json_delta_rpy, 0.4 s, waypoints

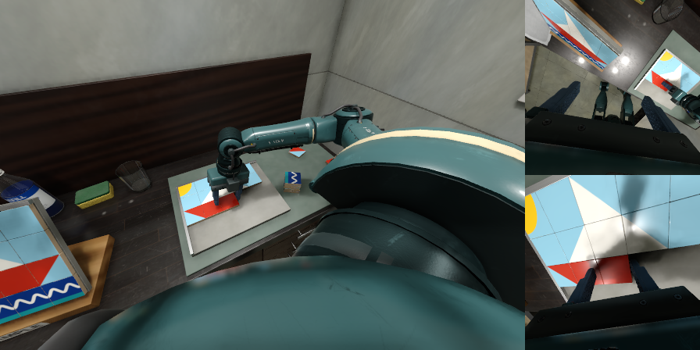R 408 -214 41, 7 17 -98, -29 -94 -19, 61. L 462 122 375, 0 0 -100, 1 -100 0, 110. Base. Head -45 46. Camera 87 -57 500, 49 -49 -72, -70 -71 0

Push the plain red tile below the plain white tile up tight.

{"right": {"position": {"x": -2.0, "y": -7.1, "z": 14.0}, "rotation": {"roll": -0.2, "pitch": 0.2, "yaw": 0.0}, "grip": 0.65}, "left": {"position": {"x": 0.1, "y": 0.1, "z": -0.1}}, "base": {"forward": -0.2, "left": 0.0, "turn_left": 0.0}}
